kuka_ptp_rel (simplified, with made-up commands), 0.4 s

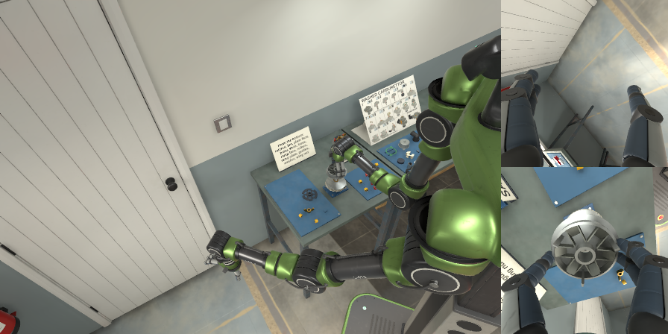R joints 35 1 96 -16 -60 -154, 443 -502 982, 1 0 -100, -54 84 0, 87, tips 0 -52 146, 12 52 147, -12 52 146. L joints 0 38 50 0 -99 0, 727 220 1018, 48 0 -88, -88 0 -48, 126, tips 0 75 145, 12 -74 147, -12 -74 147. Torso joints 833. Base. Camera 211 614 2184, 40 -58 -71, -89 -43 -15

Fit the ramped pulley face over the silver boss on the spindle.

R: PTP_REL {A1 0.03, A2 0.01, A3 -2.99, A4 -0.49, A5 3.00, A6 1.00}
R: GRIP(72.0)
L: PTP_REL {A1 0.01, A2 0.03, A3 -0.06, A4 0.00, A5 0.03, A6 -0.01}
